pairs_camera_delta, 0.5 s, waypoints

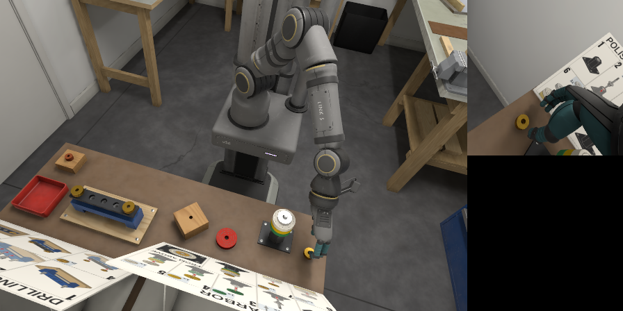R 201 216 712, -9 63 77, -12 76 -64, 42, tips 13 12 105, 20 67 105, 5 67 106. Base. Camera 740, 9 -64 -77

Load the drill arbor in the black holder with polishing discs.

position x=+1 y=+28 z=+31 rotation rx=-0.7 ry=+1.6 rz=+1.9 grip=-1 thumb thumb_x=+0 thumb_y=+0 thumb_z=+0 index index_x=+0 index_y=+1 index_z=+0 middle middle_x=+0 middle_y=+1 middle_z=+0
